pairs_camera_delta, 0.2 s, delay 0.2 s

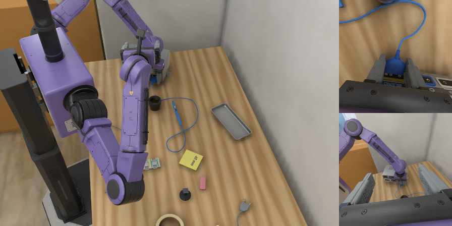R -92 -226 1144, 2 -52 85, 100 -4 -5, 94. L -76 -160 1636, -1 66 75, -97 -19 15, 41. Base. Camera 1180, 1 -65 -76

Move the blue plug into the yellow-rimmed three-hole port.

R: position x=+0 y=-1 z=+1 rotation rx=-0.1 ry=+0.0 rz=+0.0 | L: position x=+4 y=-10 z=+9 rotation rx=+0.3 ry=+0.0 rz=-0.2 grip=-40 | base forward=+0 left=+0 turn_left=+0.0
